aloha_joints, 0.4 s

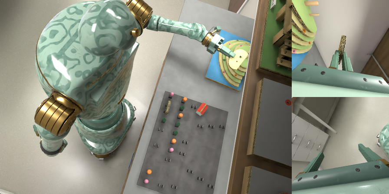R joints -2 20 -98 29 -83 51 26, -215 -260 529, -81 25 -53, 53 71 -47, 110. L joints -11 31 26 114 88 -24 38, 491 445 1029, 99 -12 2, -5 -27 96, 11. Torso joints 342. Base. Camera 332 -308 1945, -8 35 -93, 86 50 11
[-0.198, 0.547, 0.457, 1.996, 1.535, -0.424, 0.662, 0.10, -0.036, 0.356, -1.705, 0.499, -1.454, 0.891, 0.450, 1.00, 0.342, 0.000, 0.000, 0.000]

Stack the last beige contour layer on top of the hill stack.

[-0.212, 0.449, 0.572, 1.882, 1.539, -0.342, 0.756, 0.08, -0.035, 0.361, -1.707, 0.509, -1.457, 0.888, 0.457, 1.00, 0.342, 0.000, 0.000, 0.000]
